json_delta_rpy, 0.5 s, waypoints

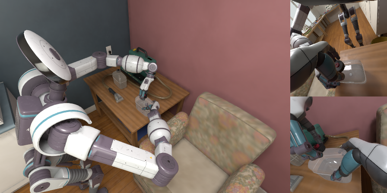R 721 -8 811, -5 79 -61, 100 6 0, 91, tips 22 3 155, 30 115 156, 6 114 155. L 718 47 902, -1 1 -100, 89 46 0, 59, tips 21 -18 154, 30 -98 154, 6 -98 155. Base. Camera 119 -726 1797, 45 57 -68, 79 -62 0

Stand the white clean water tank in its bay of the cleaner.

{"right": {"position": {"x": -0.4, "y": -0.8, "z": -2.8}, "rotation": {"roll": 0.0, "pitch": 0.0, "yaw": -0.5}, "grip": 0.64, "thumb": {"thumb_x": -1.1, "thumb_y": 29.2, "thumb_z": 0.1}, "index": {"index_x": -0.3, "index_y": -22.0, "index_z": 1.0}, "middle": {"middle_x": -0.2, "middle_y": -14.6, "middle_z": -1.1}}, "left": {"position": {"x": -2.2, "y": -0.7, "z": 0.5}, "rotation": {"roll": 0.5, "pitch": -0.2, "yaw": 54.3}, "grip": 0.49, "thumb": {"thumb_x": 0.7, "thumb_y": -0.5, "thumb_z": 0.0}, "index": {"index_x": 0.4, "index_y": -0.4, "index_z": 0.0}, "middle": {"middle_x": -0.2, "middle_y": -0.4, "middle_z": -0.1}}, "base": {"forward": 0.0, "left": -0.2, "turn_left": 0.0}}
